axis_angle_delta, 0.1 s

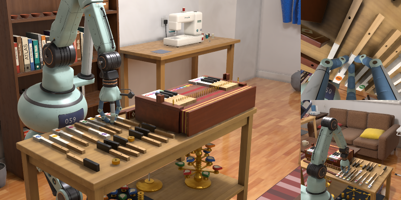R 331 -14 18, -1 -1 -100, -1 -100 1, 14, tips 0 -14 147, 13 9 146, -13 9 147. Base. Camera 1543 -1056 602, -66 69 -30, 73 69 -1

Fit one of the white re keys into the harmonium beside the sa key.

position: 0.0 0.0 1.9; gripper: 0.0; thumb: 0.0 1.7 -1.0; index: -0.6 -1.2 -0.5; middle: 0.4 -1.1 -0.4
base: 0.0 0.0 0.0
